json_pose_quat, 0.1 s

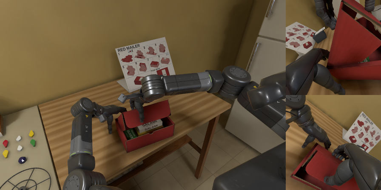R 529 137 998, 3 0 -100, 100 1 3, 68, tips 15 4 124, 21 87 126, 4 87 125, -13 87 122, -28 89 109. L 615 205 889, -3 -24 -97, -40 89 -21, 96, tips 15 13 123, 21 -107 123, 4 -108 125, -12 -108 121, -28 -105 102. Base. Camera -10 342 1496, 75 -32 -57, -40 -91 -2
{"right": {"position": [0.529, 0.137, 0.998], "rotation": [0.009, 0.705, 0.709, 0.010], "gripper": 0.068, "thumb": [0.015, 0.004, 0.124], "index": [0.021, 0.087, 0.126], "middle": [0.004, 0.087, 0.125], "ring": [-0.013, 0.087, 0.122], "little": [-0.028, 0.089, 0.109]}, "left": {"position": [0.615, 0.205, 0.889], "rotation": [0.038, 0.203, -0.971, 0.116], "gripper": 0.096, "thumb": [0.015, 0.013, 0.123], "index": [0.021, -0.107, 0.123], "middle": [0.004, -0.108, 0.125], "ring": [-0.012, -0.108, 0.121], "little": [-0.028, -0.105, 0.102]}, "base": [0.000, 0.000, 0.000]}

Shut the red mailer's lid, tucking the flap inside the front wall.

{"right": {"position": [0.524, 0.137, 0.981], "rotation": [0.059, 0.703, 0.707, 0.059], "gripper": 0.064, "thumb": [0.015, 0.009, 0.124], "index": [0.021, 0.088, 0.126], "ring": [-0.013, 0.088, 0.122]}, "left": {"position": [0.616, 0.205, 0.889], "rotation": [0.039, 0.202, -0.972, 0.117]}}
